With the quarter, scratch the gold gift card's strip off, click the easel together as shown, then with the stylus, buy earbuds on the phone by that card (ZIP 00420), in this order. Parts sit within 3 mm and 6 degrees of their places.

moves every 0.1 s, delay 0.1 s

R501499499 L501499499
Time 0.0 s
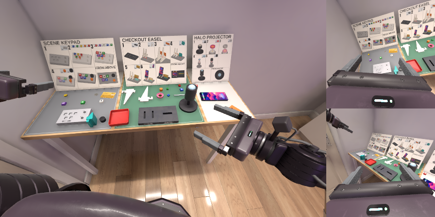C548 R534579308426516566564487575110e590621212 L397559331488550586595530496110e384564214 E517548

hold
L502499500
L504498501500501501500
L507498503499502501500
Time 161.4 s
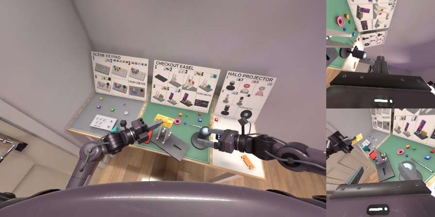C554 R549637309425552541565546560096e633547236 L500626320586509551500402517000e426620211 E500554

R540500509472513501500
R540502505473514501500
R540504503473515500500
R540507500473515499500
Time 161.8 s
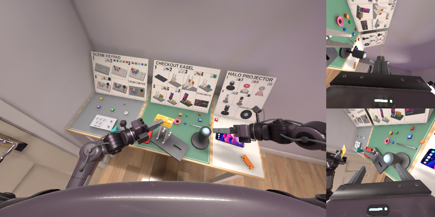C554 R568638314432566530573565521089e632541235 L500626320586509551500402517000e426620211 E500554

R540509498474516498500
R539511496475517497500
R538513493475517497500
R537517490475518496500
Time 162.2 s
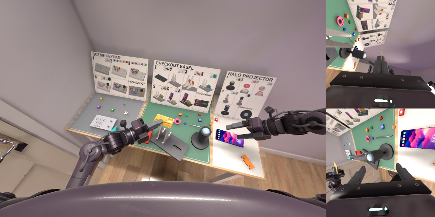C554 R586642313440578517574563476089e632543236 L500626320586509551500402517000e425620211 E500554

R536520488476519494500
R536524485478519493500
R535527482479519493500
R531531480480519492500
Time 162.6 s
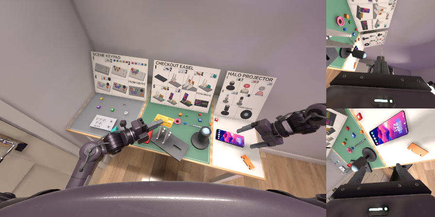C554 R603652308450586504565541436089e633552239 L500626320586509551500402517000e425620211 E500554

R527535478482518491500
R522538476484516492500
R518540475486514492500
R514542475488512493500
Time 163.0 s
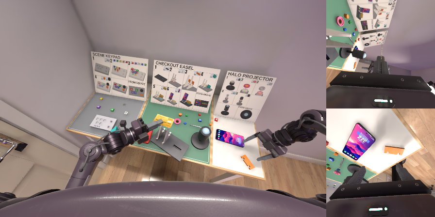C554 R614668299460591492547514413089e631563242 L500626319586509551500402517000e425620211 E500554

R510539477491511494500
R505523485495506496500
R501506495499502498500
hold
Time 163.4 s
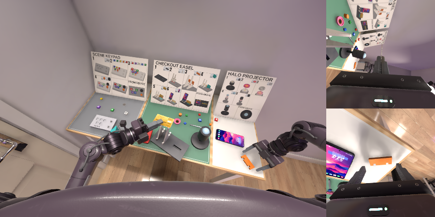C554 R618681291464592486536500407089e629572243 L500626319586509551500402517000e425620211 E500554

hold
hold
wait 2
R500506499
R501513499500499499500
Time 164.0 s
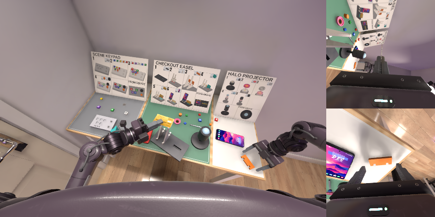C554 R618681291465593487536500407089e629572243 L500626320586509551500402517000e425620211 E500554

R500514499
R499511499
R499506499
hold
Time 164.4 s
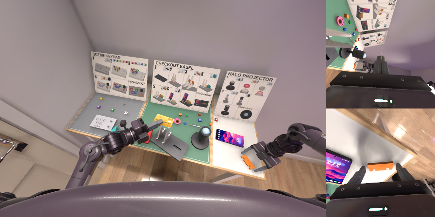C554 R619687291466593486537500407089e628576244 L500626320586509551500402517000e425620211 E500554

R500499499
R500499499500500500460
R499499499500500500460
R499499499500500500460
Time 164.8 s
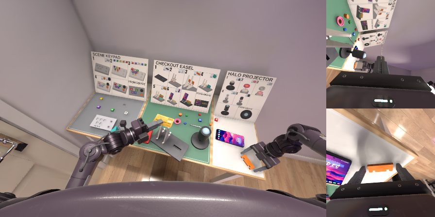C554 R619688291466593486537500407089e627577245 L500626320586509551500402517000e425620211 E500554

hold
R499499499500500500460
R499499499500500500490
R499499499500500500490
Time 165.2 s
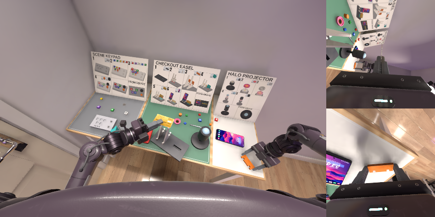C554 R619688291465593486537500407073e627577245 L500626320586509551500402517000e425620211 E500554

R499499499500500500490
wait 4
R499485499
R499469499
R499459499
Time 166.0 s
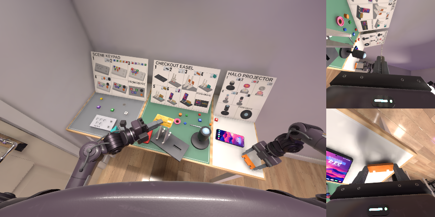C554 R619684291466593486537500407073e628575244 L500626319586509551500402517000e425620211 E500554

R498459498
R499474498
R499491499
hold
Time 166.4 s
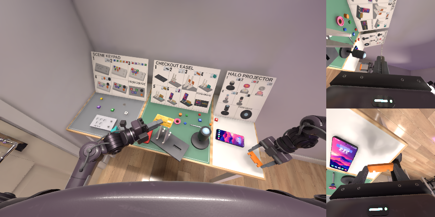C554 R619670291466593486537500407073e632563241 L500626320586509551500402517000e425620211 E500554

hold
hold
hold
B499502499
B498510496
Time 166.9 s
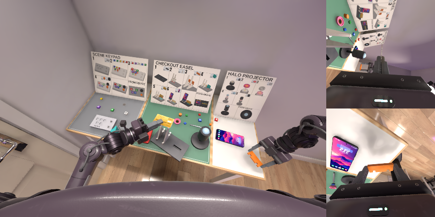C554 R619670291465593486537500407073e631563241 L500626320586509551500402517000e425620211 E500554

B495520492
B492531487
B490540483
B489548480
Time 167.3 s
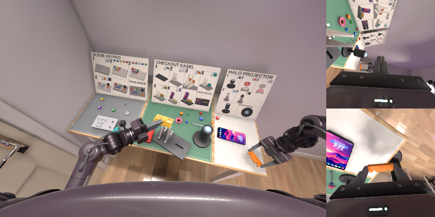C554 R618671291465593486537500407073e629563240 L499626319586509551500402518000e423620210 E500554

B487554478
B486559476
B486562474
B486563473
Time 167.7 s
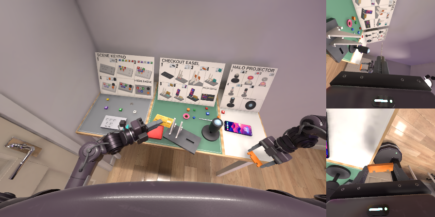C554 R619670291465593486537500407073e631563241 L500626320586509551500402517000e425620211 E500554

B486563474
B486561475
B487556476
B488550479
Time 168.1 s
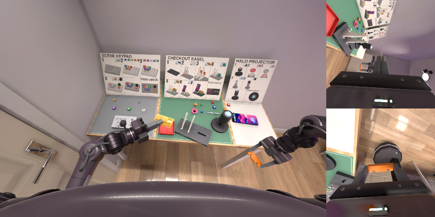C554 R619670291466593486537500407073e632563241 L500626320586509551500402517000e426620211 E500554

B490543482
B491534486
B494525489
B496514494
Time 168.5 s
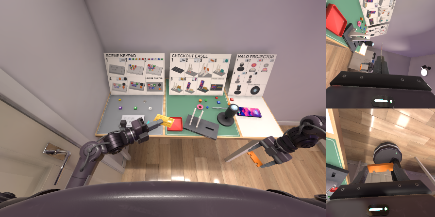C554 R620670291466593486537500407073e633564241 L501626320586509551500402517000e427620212 E500554

hold
hold
R490491515508497497500 B500500500
R476481530517493493500
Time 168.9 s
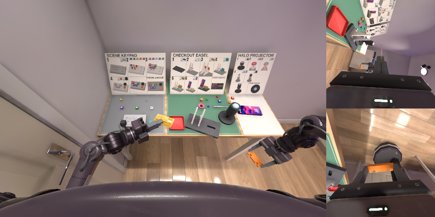C554 R619670291466593486537500407073e632564241 L500626320586509551500402517000e426620211 E500554

R468477532520492491500
R468479531520492491500
R472483532519492491500
R475486533518492490500
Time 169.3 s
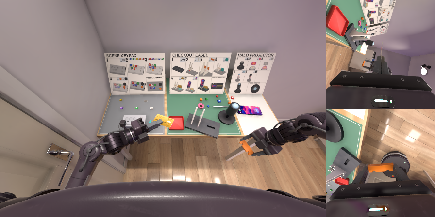C554 R608662305478597509548519415073e633551239 L500626320586509551500402517000e426620211 E500554

R476487532518493489500
R475486531518493488500
R474486531517492487500
R473487530517492486500
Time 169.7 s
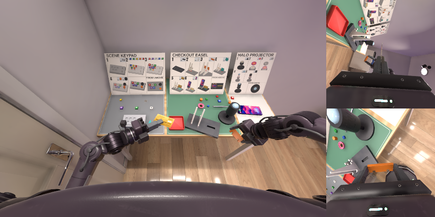C554 R596656320491594534562532428073e632553239 L500626320586509551500402517000e425620211 E500554

R474488530516493486500
R475488530516494485500
R475488531516494485500
R474488530515495484500
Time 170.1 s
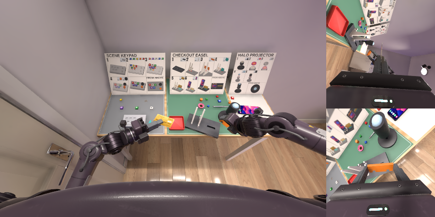C554 R587652332503585553575533442073e631566241 L500626320586509551500402517000e426620211 E500554

R475489529514495484500
R476490527513496484500e486528519
R478491525512497484500e485522528
R479491524511497485500
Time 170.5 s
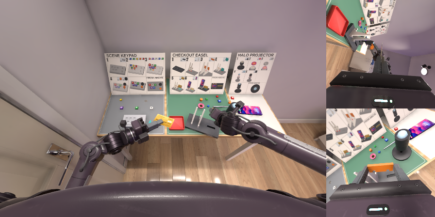C554 R574647347518567572587523456073e625581247 L500626320586509551500402517000e426620211 E500554

R479493523511498485500
R478494525511498484500
R478497524510498484500
R483509517508499487500
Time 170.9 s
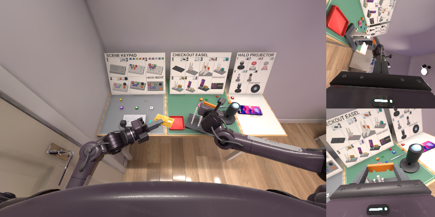C554 R565644358529549582592509462073e615588266 L500626320586509551500402517000e426620211 E500554

R489522508505500492500
R493533500503500497500
R496539494
R498540493
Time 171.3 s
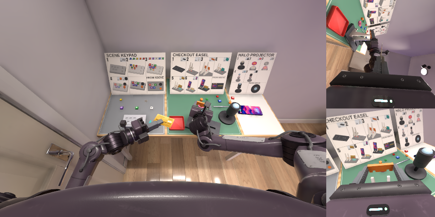C554 R559653362534538586593500463073e602594276 L501626319586509551500402517000e426620210 E500554

R498536494
R498530495
R498523496
R499512497
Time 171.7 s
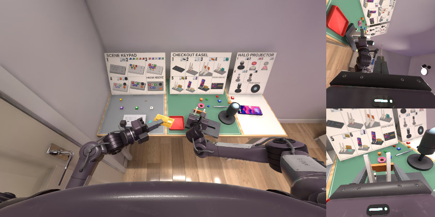C554 R558669361534538586593501463073e596602275 L500626319586509551500402517000e426620211 E500554

hold
R500499498
hold
hold
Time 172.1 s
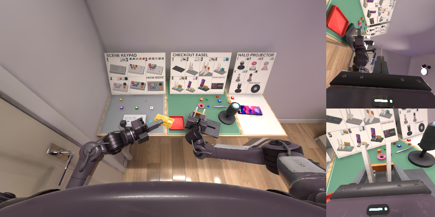C554 R558672360534538586593501463073e595603274 L500626319586509551500402517000e426620211 E500554

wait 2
R499500499500500499500
R498500500
hold
R499500499
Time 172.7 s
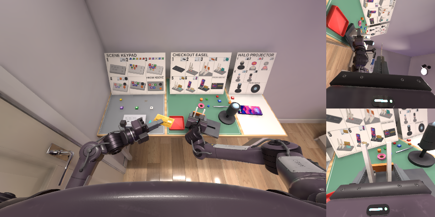C554 R558673360534538586593500463073e594603274 L500626319586509551500402517000e426620211 E500554

R499502499
R499504499
R500505499
R500506498
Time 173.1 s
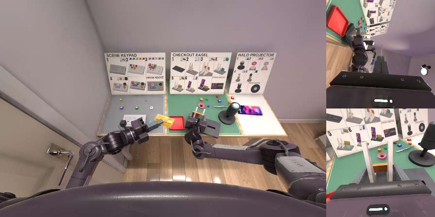C554 R558674360534538586593500463073e593604274 L500626319586509551500402517000e426620211 E500554

R500507499
R500508499
hold
R499501499
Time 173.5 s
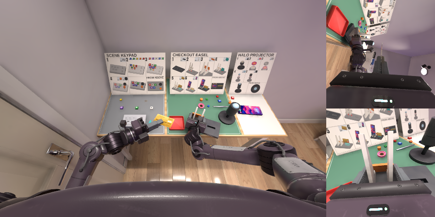C554 R558678360534538586593500463073e591606274 L501626319586509551500402517000e426620211 E500554

R500499499499500500500
R500499499
hold
hold
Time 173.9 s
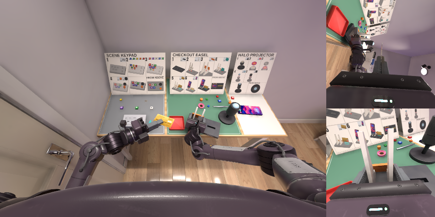C554 R558678360534539586593500463073e592605273 L501626319586509551500402517000e426620211 E500554

R500502499
R500505499
R499505499
R500505499
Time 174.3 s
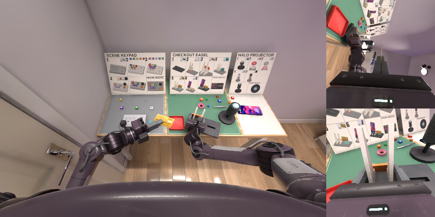C554 R558679360534539586593500463073e591606273 L501626319586509551500402517000e426620211 E500554

hold
hold
hold
R500502498
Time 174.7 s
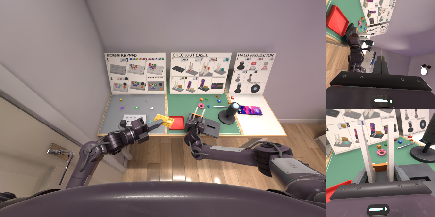C554 R558680361534538586593500463073e590607274 L501626320586509551500402517000e426620211 E500554

R500500498499500500517
hold
hold
hold
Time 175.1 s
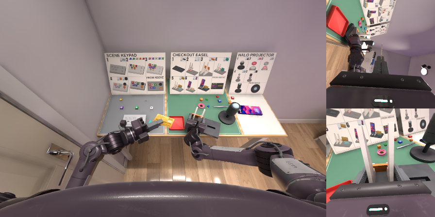C554 R558680360534538586593500463073e590606273 L501626319586509551500402517000e426620211 E500554

hold
hold
R499498498
R497493491
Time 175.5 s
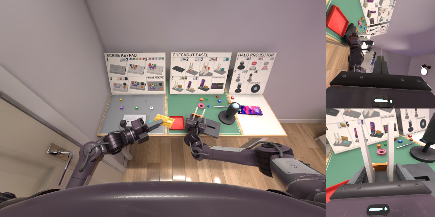C554 R558680360534538586593500463090e590606273 L501626319586509551500402517000e426620211 E500554

R494487483
R492483479
R491481478
R493481482
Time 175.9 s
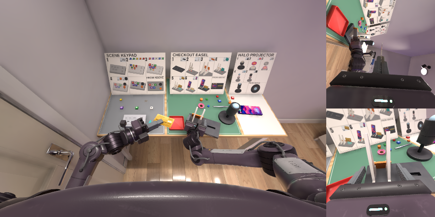C554 R555675354534539586593500463090e592605273 L500626319586509551500402517000e426620211 E500554

R494482486
R492485486500500501500e500503495
R493487487e501516474
R499491492501500499500e501516474
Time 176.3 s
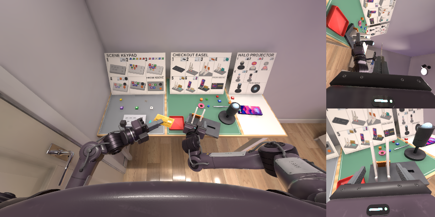C554 R551667346533540586593501464090e593605273 L501626319586509551500402517000e426620211 E500554

R502496496
hold
hold
hold
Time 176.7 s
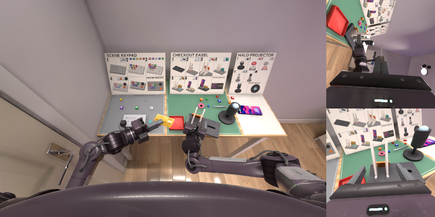C554 R552665345534538586593500464090e593609267 L500626320586509551500402517000e426620211 E500554

hold
R500497498 L500497498
R500491499e500492500 L500491498e500492501
R501483499e500483500 L500484499e500483502
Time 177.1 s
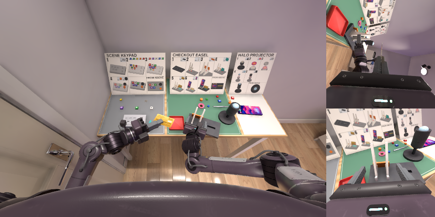C554 R552665345534538586593500464090e593609267 L501625319586509551500402517000e426620211 E500554

R500477499e500479500 L500477499e500479502
R500475499e501479500 L500475499e500480502
R500476499e500479501 L500476499e500480502
R500478499e500479501 L500478499e500480502
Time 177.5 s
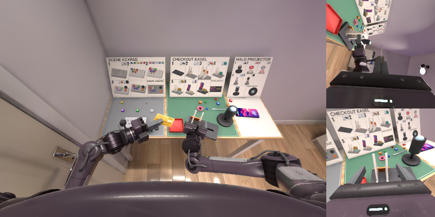C554 R552664345534538586593500464090e594610266 L501624319586509551500402517000e426621211 E500554

R499479499e499480500 L500479499e500480501
R500479499e499480500 L499479499e500480501
R500481499e499480500 L499481499e500480501
R500486499e498482500 L500487499e501481501
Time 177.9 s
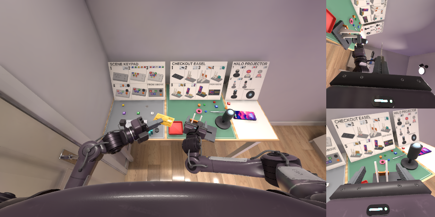C554 R552664345534538586593500464090e594610266 L500624319586509551500402517000e426621211 E500554

hold
hold
hold
hold
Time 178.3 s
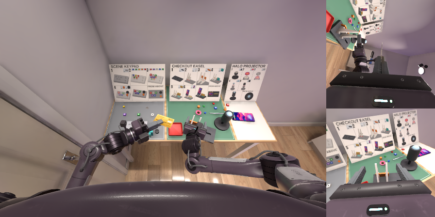C554 R552666345534538586593500464090e593609266 L500626320586509551500402517000e426620211 E500554

hold
B500500501
L500499498 B500498507
B499494518
B499489531
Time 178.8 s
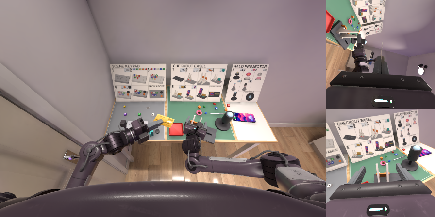C554 R552666345534538586593500464090e594609266 L501626319586509551500402517000e426620211 E500554

B499485542
B498482551
B498479560
B498476567
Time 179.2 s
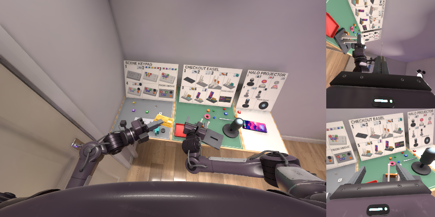C554 R552666345534538586593500464090e593609264 L501626319586509551500402517000e425620213 E500554

B499475571
B499474574
B498474575
B498474573
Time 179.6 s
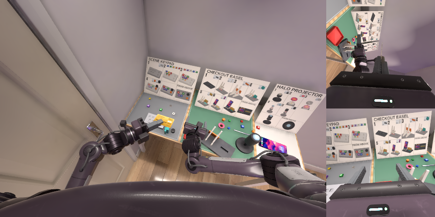C554 R552666345534538586593500464090e593609264 L501626320586509551500402517000e424620213 E500554

B499476570
B499478565
B498480558
B498483549
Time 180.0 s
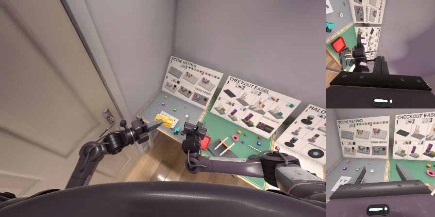C554 R552666345534538586593500464090e593609265 L500626319586509551500402517000e424620213 E500554

B499486539
B499490528
B499495516
hold
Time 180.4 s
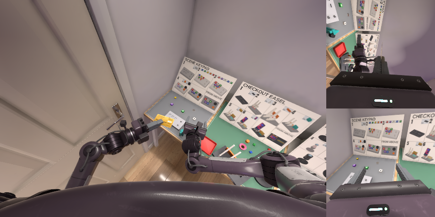C554 R551666345534538586593500464090e593609266 L500626319586509551500402517000e425620211 E500554

hold
hold
hold
hold
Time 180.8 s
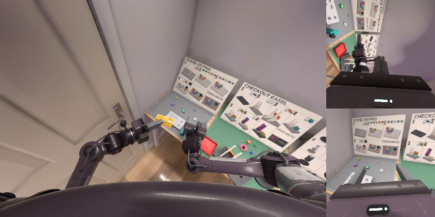C554 R552666345534538586593500464090e594609266 L501626319586509551500402517000e426620211 E500554

E499500
E485500
E458500
E428500
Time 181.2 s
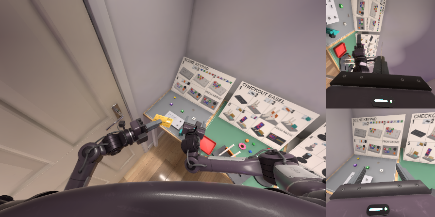C554 R548666347531538587594500467090e592609269 L497626319584509554499402517000e427620208 E498554

E409500
E411500
E434500
hold
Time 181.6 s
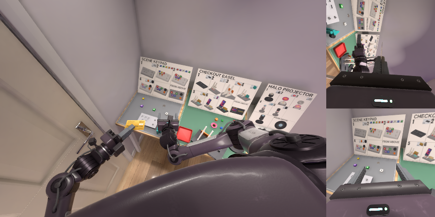C554 R503666355497538592600500503090e572609299 L466626312559509580493402516000e439620183 E477554

hold
hold
hold
hold
hold
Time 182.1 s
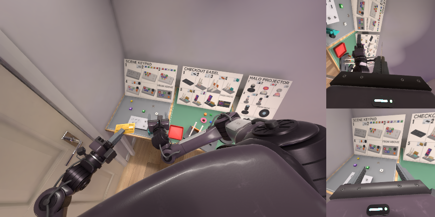C554 R492666355490538592599500511090e566609305 L459626308552509585492402515000e444620178 E472554

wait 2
R498500500
R495501501499499501500
R491502501498499501500
R488503502497499501500
R485504503497498502500
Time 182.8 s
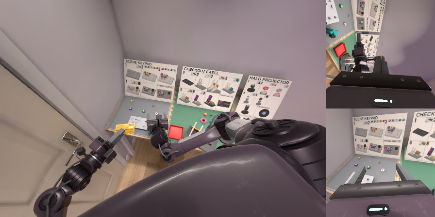C554 R490666356489540591599501512090e565609305 L459626308552509585492402515000e443620178 E472554

R483506504496498503500
R481507504495498503500
R480508504494498503500
R479509504492498503500
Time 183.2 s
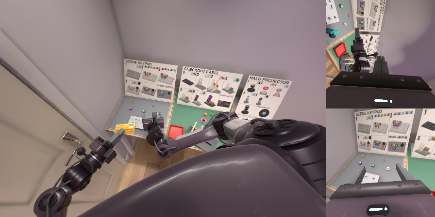C554 R482669358485545588599505514090e563609305 L459626308552509585492402515000e444620177 E472554

R479511503491498502500
R480512503491499502500e494501501
R481513502490500503500e493500502
R483513502489500503500e494500501
